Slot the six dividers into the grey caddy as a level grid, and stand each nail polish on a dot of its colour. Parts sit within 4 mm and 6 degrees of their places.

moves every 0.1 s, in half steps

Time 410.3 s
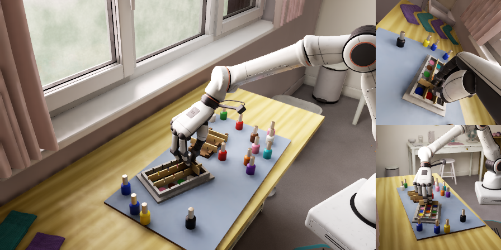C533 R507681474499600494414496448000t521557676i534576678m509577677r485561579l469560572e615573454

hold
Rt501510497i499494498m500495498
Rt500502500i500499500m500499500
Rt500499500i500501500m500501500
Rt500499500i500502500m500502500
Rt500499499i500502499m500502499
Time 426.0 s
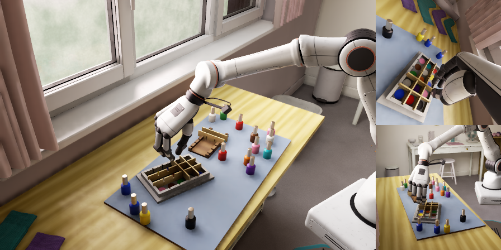C533 R494677476497599515416506446010t521551676i534582678m509583678r486557594l470555584e611574451

R511498496496500499500
R520498490491500498500
R531500486487500498500
R535502484482498497500
R531512486484498498500
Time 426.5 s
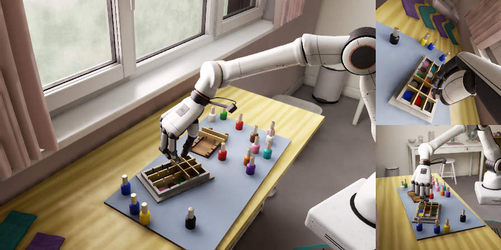C533 R500677473499600506417502445010t521551676i534582678m509583678r486557594l470555584e613573451

R520522490490500497500
R511520496494500498500
R504510498
R503504500
R501504498
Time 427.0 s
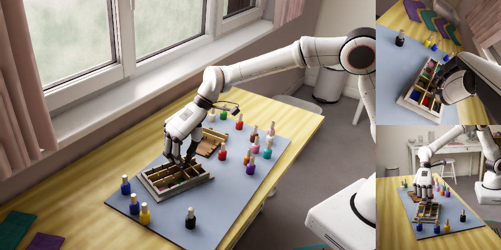C533 R502681472500600500417500444010t521551676i534582678m509583678r486557594l470555584e612574453

R503506500
R503508500
Rt500499501i500501500
hold
hold
Rt500498501
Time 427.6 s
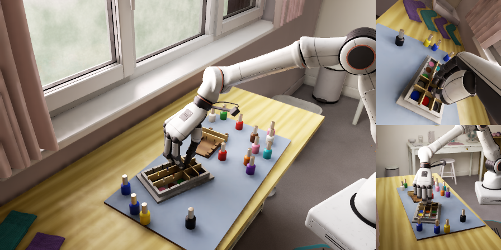C533 R502681472500600500417500445009t521552676i534583678m509583678r486557594l470555584e612574453

R503506500
R506494505500498500500t500497501
R512480514500496500500
R525468539500490500500
R539466565500484500500t500500499
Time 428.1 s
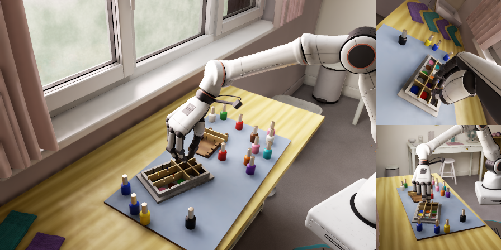C533 R506677477500600501420501440012t521549677i534583678m509583678r486557594l470555584e613574454

R547476583500480500500t500501499
R551488591500478500500
R553496593498478499500
R553498593500476497500
R553502593500476497500
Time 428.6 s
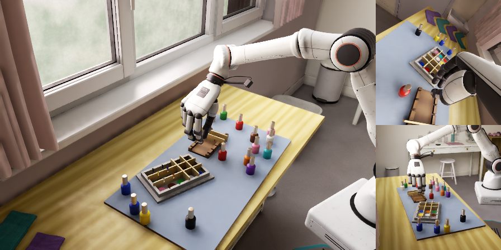C533 R519675502499600500434500425011t521550676i534583678m509583678r486557594l470555584e614578465

R552504590501478498500
R548508582501480498500
R540512566500484497500
R528518546500488497500
R515516526
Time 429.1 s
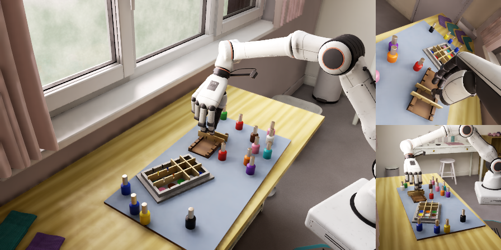C533 R529679519499600500446499416011t521550676i534583678m509583678r486557594l470555584e612586477

R507510510501498498500
hold
hold
R503498500
R503500500
R503508500
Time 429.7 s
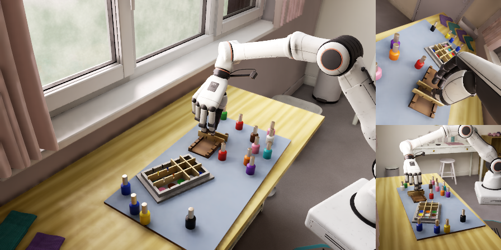C533 R529680520500600500447500415011t521550676i534583678m509583678r486557594l470555584e611587478

R503518500501498498500
R500522500
R500522500
R503516500
R503510500
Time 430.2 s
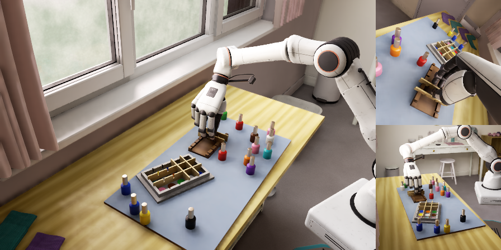C533 R529685520501600500447501415011t522551676i534583678m509583678r486557594l470555584e610588479

hold
R503500500
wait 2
Rt500501501i500497500m500497500
Rt500503501i500495500m500495500
Rt500504500i500494500m500495500
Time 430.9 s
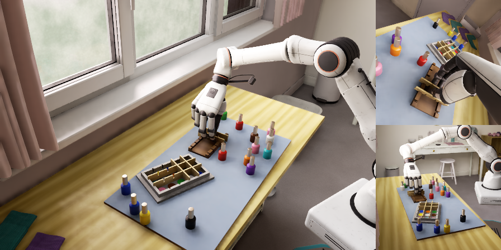C533 R529686520501600501447501415006t521552677i534580678m509580678r486557594l470555584e610588479

Rt500506500i500494500m500495500
Rt500506500i500495500m500495500
Rt500507497i499497498m500497498r500500499
Rt501514494i498494496m499494496r500500496l501501497
Rt502520491i497491495m499492494l501501496
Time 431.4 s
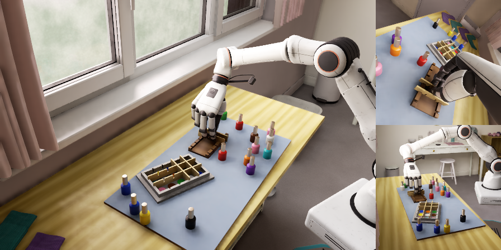C533 R529686520501600501447501415000t521556676i534577678m509577678r486557592l470555583e610588479

Rt502519493r500500496
Rr500500496l501501496
Rt502517494r500500496
Rm499491496r500501496l500501497
Rr500501496l500501497
